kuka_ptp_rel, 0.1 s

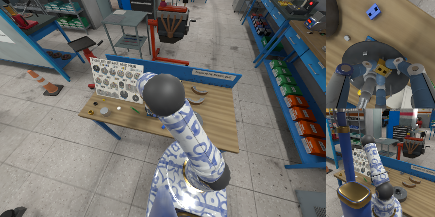R joints -68 36 -21 107 3 40 -42, 375 319 929, 13 -13 -98, 1 99 -13, 20, tips 0 -17 145, 17 10 146, -15 9 146. Torso joints 589. Base. Head 14 59. Camera 6 168 1598, 50 13 -85, 25 -97 0

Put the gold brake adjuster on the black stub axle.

PTP_REL {A1 0.15, A2 0.32, A3 0.12, A4 -0.08, A5 0.08, A6 -0.25, A7 -0.06}
GRIP(5.3)
